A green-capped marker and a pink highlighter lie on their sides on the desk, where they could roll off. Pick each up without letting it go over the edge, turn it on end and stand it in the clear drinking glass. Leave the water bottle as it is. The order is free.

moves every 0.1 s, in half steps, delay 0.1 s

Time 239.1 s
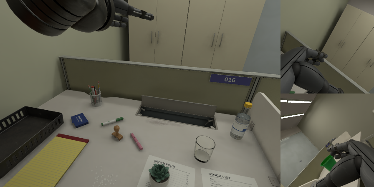C527 R534547228534485593593489465081t513490603i518589604m503590605r489590602e483493162 L499501351579519558559501419080t513510603i518411604m503411605r489410602e433436314

hold
R500504500 L500504500
R500518500e500518500 L500516500e500518500
R500534500e500534500 L500534500e498536501
R500546500e500546500 L498546501e502546499
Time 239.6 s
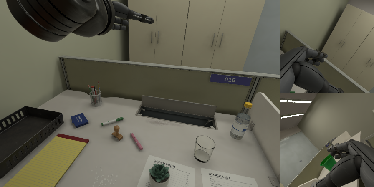C527 R534550228534485593593489465081t513490603i518589604m503590605r489590602e483494162 L499504351579519558559501419080t513510603i518411604m503411605r489410602e434437314

R500552500e502552499 L498552501e511544496
R499548498e502548499 L500548500e510542497
R499540498e500540500 L502540499e502540499
R498536501e500536500 L500536500e496540500
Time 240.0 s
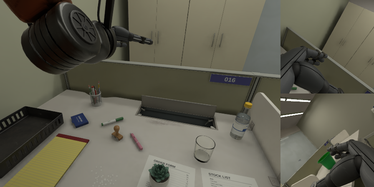C527 R534561228534485593593489465081t513490603i518589604m503590605r489590602e483505162 L499515351579519558559501419080t513510603i518411604m503411605r489410602e435447313

R498534501e498536501 L497534499e492540502
R500524500e496526500 L499526498e483538507
R500510500 L500510500
hold
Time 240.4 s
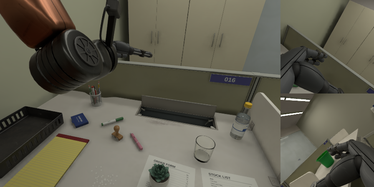C527 R534567228534485593593489465081t513490603i518589604m503590605r489590602e483512162 L499522351579519558559501419080t513510603i518411604m503411605r489410602e434456314

hold
hold
hold
R500500500
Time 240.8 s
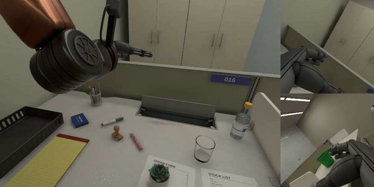C527 R534567228534485593593489465081t513490603i518589604m503590605r489590602e483512162 L499521351579519558559501419080t513510603i518411604m503411605r489410602e433456314

Li499500500m500507500r500502500
Li497500500m500525495r500521501
Li496500500m501544478r501546487
Li496500500m502543461r502550465
Lm501525464r502532455
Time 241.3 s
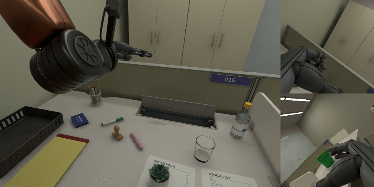C527 R534567228534485593593489465081t513490603i518589604m503590605r489590602e483513162 L499521351579519558559501419068t513510603i515411604m504448592r490446596e433456314

Lm501508480
Lm500501493
Lr500500496
L502500503t500494501i500507500m500500499r500500498
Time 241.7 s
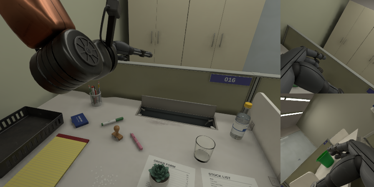C527 R534567228534485593593489465081t513490603i518589604m503590605r489590602e483513162 L499521351579519558559501419061t513511603i513411604m505463563r492466557e433456314

L514502513500504507500t500490499i500515494
L530504524500508516500t500488495i500515489
L546508536500512525500t500487488i500512488
L555512544501514530500t500489488i501509493
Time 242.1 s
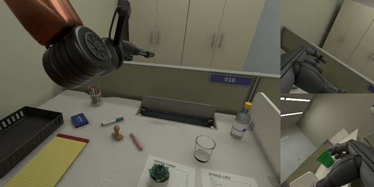C527 R534567228534485593593489465081t513490603i518589604m503590605r489590602e483513162 L503522354579525555556506417040t513498601i513428596m505463563r492466555e433457315

L557514548502516531500t501489491i501508497
L556514546503518533500t500491496i500503499
L551516545501518534500t500498500i501505499m500500499
L547518542503518533500t500493499i502512497m500500498r500500498
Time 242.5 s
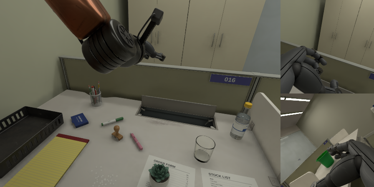C527 R534567228534485593593489465081t513490603i518589604m503590605r489590602e483513162 L516526364577544546542519411023t513485591i513436591m505463563r492466555e438458315

L541520539503518533500t500499500i500501500m500501500r500499500
L536524535503518533500t501491497i501507498m500500499r500500499
L529526530504518532500t500501500i499495501m500500501r500500501
L522530527506520531500i499496501
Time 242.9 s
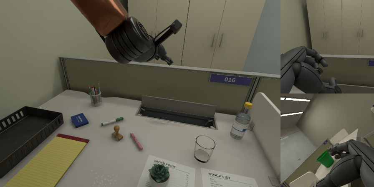C527 R534567228534485593593489465081t513490603i518589604m503590605r489590602e483513162 L524531372569561538524530408013t514480590i515444590m505463561r492466555e444460315

L512534521506522531500
L500538516507520528500
L488542507507520528500
L478548499510522529500
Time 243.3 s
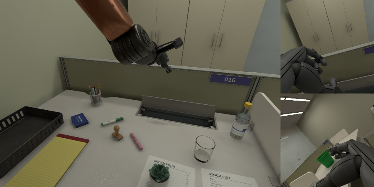C527 R534567228534485593593489465081t513490603i518589604m503590605r489590602e483513162 L526540376559574532502538408019t513483590i514439591m505463562r492466555e449462315

L469554495510524529500
L465558490509524527500
L464562489509522527500
L468564488507522528500
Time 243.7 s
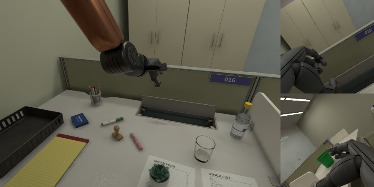C527 R534567228534485593593489465081t513490603i518589604m503590605r489590602e483513162 L519552375547584528477543412019t513483590i514439591m505463562r492466555e451464317

L471568489508522530500
L471572489508522530500
L472572488506520531500
L474572487506520531500
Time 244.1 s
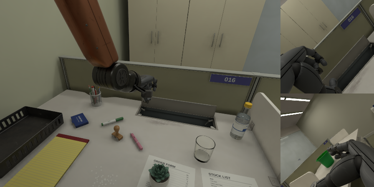C527 R534567228534485593593489465081t513490603i518589604m503590605r489590602e483513162 L512568373531591527454540421019t513483590i514439591m505463562r492466555e457468319

L475574489506520531500
L476574491506520531500
L479572491505520529500
L481568490506518527500
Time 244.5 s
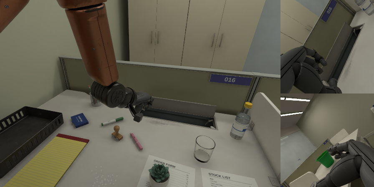C527 R534567228534485593593489465081t513490603i518589604m503590605r489590602e483513162 L507585370513595529434530431019t513483590i514439591m505463562r492466555e466476320

L486554492503514521500
L490536494502510515500
L494518497502504508500
hold
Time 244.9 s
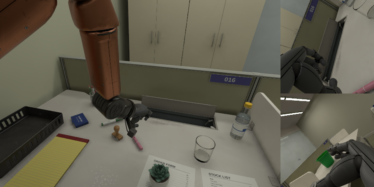C527 R534567228534485593593489465081t513490603i518589604m503590605r489590602e483513162 L503596369503595530424522438019t513483590i514439591m505463562r492466555e474484320

hold
hold
hold
L499514498501504506500
L497532495502508512500
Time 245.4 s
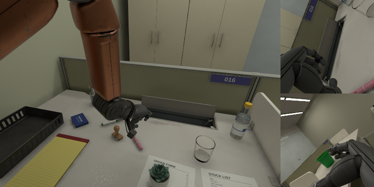C527 R534567228534485593593489465081t513490603i518589604m503590605r489590602e483513162 L503596369502595531424521439019t513483590i514439591m505463562r492466555e475484320

L496550493504512519500e536542486
L495562491504516523500e543554482
L495568491505518525500e543560482
L493566492505516525500e537560484
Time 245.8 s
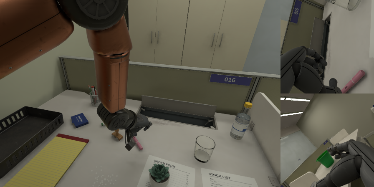C527 R534567228534485593593489465081t513490603i518589604m503590605r489590602e483513162 L502608367491594534416511447019t513483590i514439591m505463562r492466555e482493317

L493554492505514520500
L496536493502510515500
L498518497
L500504500501502502500
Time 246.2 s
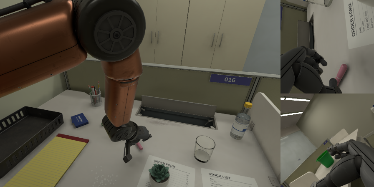C527 R534567228534485593593489465081t513490603i518589604m503590605r489590602e483513162 L501618366481591538410500455019t513483590i514439591m505463562r492466555e488503314

hold
hold
L503516514
L509534527
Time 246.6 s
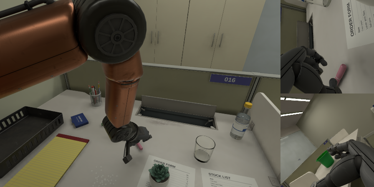C527 R534567228534485593593489465081t513490603i518589604m503590605r489590602e483513162 L501619366481591538410500456019t513483590i514439591m505463562r492466555e488504314

L509548532
L505552529
L502544520
L500530512
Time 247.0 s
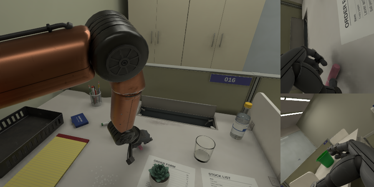C527 R534567228534485593593489465081t513490603i518589604m503590605r489590602e483513162 L503629372481591538410500456019t513483590i514439591m505463562r492466555e490514319

L499514505
L497506499
hold
Li500498502
Lt501495501i500504502
L497504499i500504501
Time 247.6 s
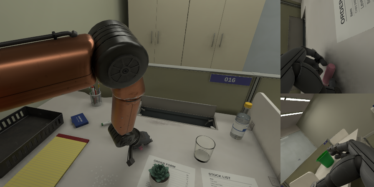C527 R534567228534485593593489465081t513490603i518589604m503590605r489590602e483513162 L503631373482591538410501456019t513483590i514439590m505463562r492466555e490518320

L497504499t501496500
Lt501497500i501505501
hold
Lt501498500i501504501
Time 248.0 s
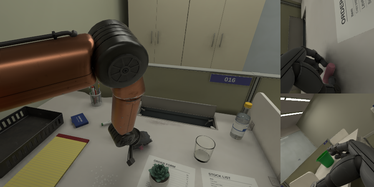C527 R534567228534485593593489465081t513490603i518589604m503590605r489590602e483513162 L503631374482591538410501456013t514478590i514443591m505463562r492466555e490518320

Lt500498500i500505501
Lt500498500
Lt500497500i500505500
Lt501497500i501505500
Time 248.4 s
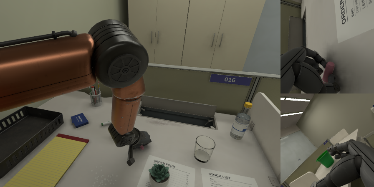C527 R534567228534485593593489465081t513490603i518589604m503590605r489590602e483513162 L503631374482591538410501456008t514476591i515447591m505463562r492466555e490518320

Lt500497500
Lt500500499i500501500
Lt501496498i501504498m500500498r500500498
Lt501492496i501507496m500500497
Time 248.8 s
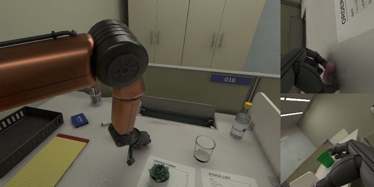C527 R534567228534485593593489465081t513490603i518589604m503590605r489590602e483513162 L503631374482591538410501456005t514474590i515450591m505463562r492466555e490518320

L496502498i501508497r500500497
L496492498t501492497m500500497
L497480499i501508497r500500498
L500462500i501507497m500500497r500500498
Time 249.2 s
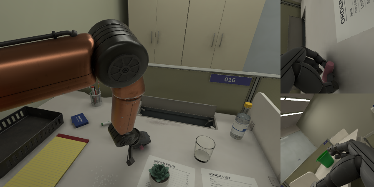C527 R534567228534485593593489465081t513490603i518589604m503590605r489590602e483513162 L503631373482591538410500456003t514473589i515451591m505463559r492466552e490517320

L502450499t501496499i501504499r500500498
L499452498t501497499i501503499m500500497r500500498
L500462500r500500498
L500480500i500504498m500500498r500499498
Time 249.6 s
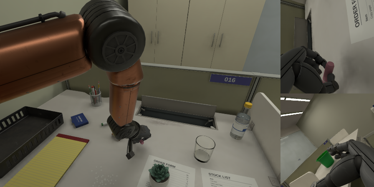C527 R534567228534485593593489465081t513490603i518589604m503590605r489590602e483513162 L503622373482591538410500456004t514473590i516450592m505463556r492466550e488508319

Lm500499498
hold
hold
L516486496494500497500
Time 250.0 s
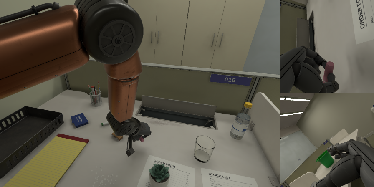C527 R534567228534485593593489465081t513490603i518589604m503590605r489590602e483513162 L503619373481591538410500456005t515474590i515450591m505462553r492465548e487506319

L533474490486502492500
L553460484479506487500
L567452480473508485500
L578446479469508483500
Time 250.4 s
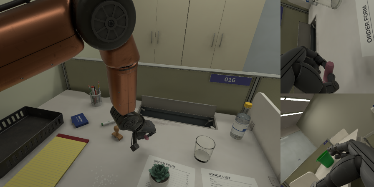C527 R534567228534485593593489465081t513490603i518589604m503590605r489590602e483513162 L510615371487595530409501458005t515474590i515450591m505462553r492465548e483499323

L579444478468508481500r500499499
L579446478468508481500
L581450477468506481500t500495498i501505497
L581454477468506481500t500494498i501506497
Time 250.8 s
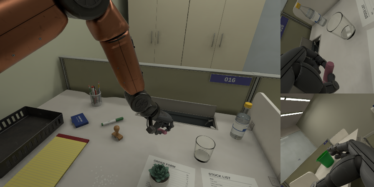C527 R534567228534485593593489465081t513490603i518589604m503590605r489590602e483513162 L527603365501600508407504463005t515474590i515450591m505462553r492464547e471492334

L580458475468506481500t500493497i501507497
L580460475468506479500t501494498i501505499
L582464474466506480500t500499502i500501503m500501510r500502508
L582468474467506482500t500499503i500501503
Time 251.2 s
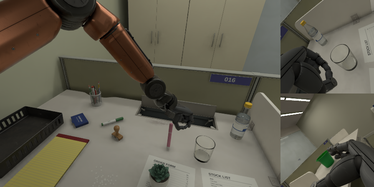C527 R534567228534485593593489465081t513490603i518589604m503590605r489590602e483513162 L545593360514598485407508465000t515467588i516457589m505462553r492464547e460498349

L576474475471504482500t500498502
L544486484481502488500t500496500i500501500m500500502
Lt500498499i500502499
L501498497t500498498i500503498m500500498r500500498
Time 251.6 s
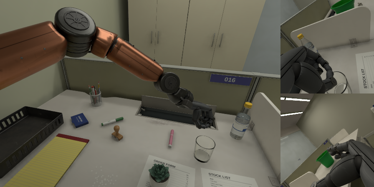C527 R534567228534485593593489465081t513490603i518589604m503590605r489590602e483513162 L559588356524591466407511466000t515467591i516457592m505463563r492466555e457514357

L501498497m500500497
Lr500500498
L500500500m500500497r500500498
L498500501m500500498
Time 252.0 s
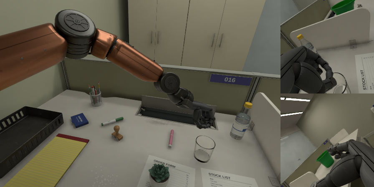C527 R534567228534485593593489465081t513490603i518589604m503590605r489590602e483513162 L559588355524590465407512466000t514467590i516458591m505463560r492466553e457514358

L493506504505504501500t500501500i500498500m500500499
L488512507513508502500t500509501i499488501m500500502r500500502
L479520512520512502500t500515501i498482500m500501503r500500504
L471528514524516502500t500513500i498484500
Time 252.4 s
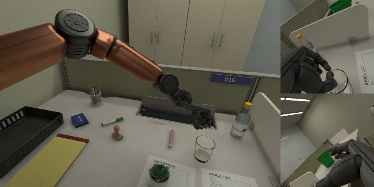C527 R534567228534485593593489465081t513490603i518589604m503590605r489590602e483513162 L557590357522593470405513470001t514471591i515451592m505464559r492466553e457514358

L466534517525518504500t499509500m500500502
L466534517528518505500
L466534517531520505500m500499501
L468534516530520504500
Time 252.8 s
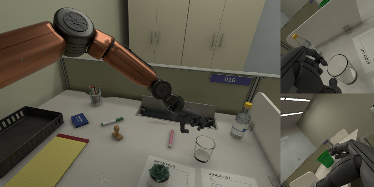C527 R534567228534485593593489465081t513490603i518589604m503590605r489590602e483513162 L550598361516598487402514486019t513483591i514438592m505464562r492466556e455513358

L466536517530520504500
L464536518530518504500
L466536517528518505500
L467534519529520506500
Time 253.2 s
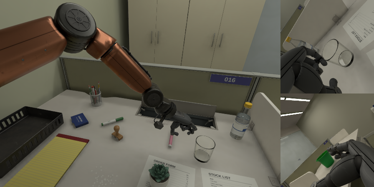C527 R534567228534485593593489465081t513490603i518589604m503590605r489590602e483513162 L543606365513599507401512503020t513483591i514438592m505463562r492466556e457511356

L465536520531520505500
L464536518530518504500
L466534517528518505500
L468532516525516504500
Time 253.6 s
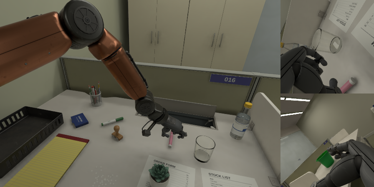C527 R534567228534485593593489465081t513490603i518589604m503590605r489590602e483513162 L535613370512595528402506520020t513483591i514438592m505463562r492466556e463508352

L474526515521514504500
L483518510515510503500
L490510506510504501500
hold
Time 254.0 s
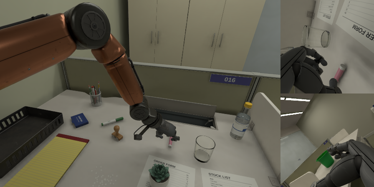C527 R534567228534485593593489465081t513490603i518589604m503590605r489590602e483513162 L531619373512591540404500530020t513483591i514438592m505463562r492466556e467509348

L500500500500500500500
hold
hold
L513512506
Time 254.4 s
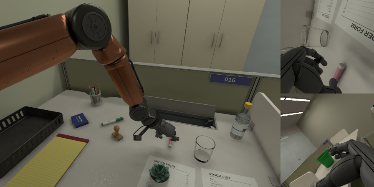C527 R534567228534485593593489465081t513490603i518589604m503590605r489590602e483513162 L531619373513591540404500530020t513483591i514438592m505463562r492466556e468509348

L528528512500502500500
L530544515
L525548516t501495500i500505500
L516542512
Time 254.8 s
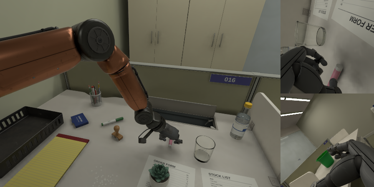C527 R534567228534485593593489465081t513490603i518589604m503590605r489590602e483513162 L536626376513591540405500530019t513483591i514438592m505463562r492466556e469517349

L508530507i501505500
L502516503i501505500
Lt500499500i500504501
L498506501t500498500i500504501
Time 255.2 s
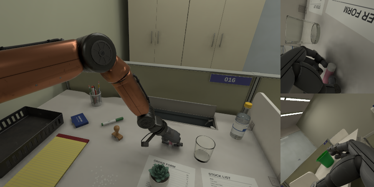C527 R534567228534485593593489465081t513490603i518589604m503590605r489590602e483513162 L538630377513591540405500530011t514478591i515445591m505463562r492466556e470525350

Lt501497500i501504501
Lt501496500i501504501
Lt501496500i501504501
Li500504501
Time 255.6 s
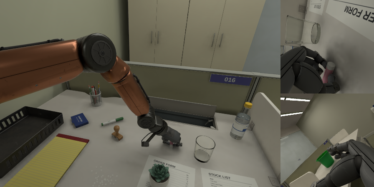C527 R534567228534485593593489465081t513490603i518589604m503590605r489590602e483513162 L538630377513591540405501530006t514475591i515449591m505463562r492466556e470525350

Lt500500499i500501499
Lt500497498i500504498m500500498r500500498
Lt501493496i501507496m500500497
Lt501492497i501508497r500500497
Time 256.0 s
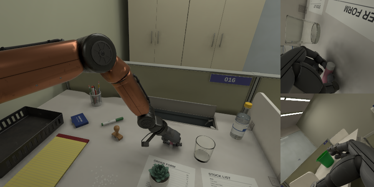C527 R534567228534485593593489465081t513490603i518589604m503590605r489590602e483513162 L538631377513591540405500530004t514474590i515451590m505463561r492466555e470525350

L497502499t501491497i501508497m500500497
L497494499r500500498
L497480499i501509497m500500497r500500498
L497462499t501493497i501508497r500500498
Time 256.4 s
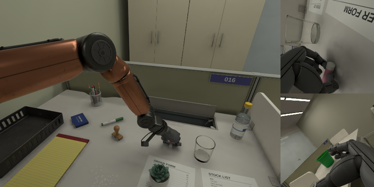C527 R534567228534485593593489465081t513490603i518589604m503590605r489590602e483513162 L537630377513591540405500530003t514473590i515451591m506463558r492466552e470525350

L500450500t501496499i501505498m500500497r500500498
L500452500t501497499i501504498r500500498
L500462500m500500498r500499498
L500480500m500499498
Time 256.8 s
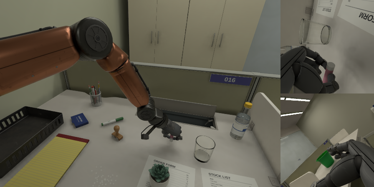C527 R534567228534485593593489465081t513490603i518589604m503590605r489590602e483513162 L537620377513591540405500530004t514474591i515452592m506463555r492466549e468516350

Lm500499499r500499499
hold
hold
L506484494493496500500
